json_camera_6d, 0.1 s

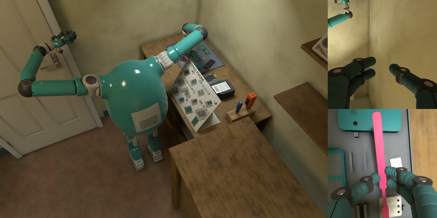R 180 -434 2034, 1 83 56, -91 24 -33, 7, tips 0 -12 145, 12 12 146, -12 12 146. L -592 -488 1587, 68 -60 42, -73 -53 42, 22, tips 0 20 146, 12 -19 147, -12 -19 147. Base. Camera 2275, -3 -58 -82
{"right": {"position": [0.180, -0.434, 2.034], "rotation": [0.407, 0.509, -0.759, -0.913, 0.236, -0.332], "gripper": 0.007, "thumb": [0.000, -0.012, 0.145], "index": [0.012, 0.012, 0.146], "middle": [-0.012, 0.012, 0.146]}, "left": {"position": [-0.592, -0.488, 1.587], "rotation": [0.032, 0.593, 0.804, -0.732, -0.534, 0.423], "gripper": 0.022, "thumb": [0.000, 0.020, 0.146], "index": [0.012, -0.019, 0.147], "middle": [-0.012, -0.019, 0.147]}, "base": [0.000, 0.000, 0.000]}

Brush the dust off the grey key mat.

{"right": {"position": [0.180, -0.433, 2.035], "rotation": [0.404, 0.508, -0.761, -0.914, 0.239, -0.327], "gripper": 0.000, "thumb": [0.000, 0.011, 0.133], "index": [0.012, -0.010, 0.134], "middle": [-0.012, -0.009, 0.136]}, "left": {"position": [-0.592, -0.488, 1.587], "rotation": [0.031, 0.593, 0.805, -0.733, -0.534, 0.422], "gripper": 0.022, "thumb": [0.000, 0.020, 0.146], "index": [0.012, -0.019, 0.147], "middle": [-0.012, -0.019, 0.147]}, "base": [0.000, 0.000, 0.000]}
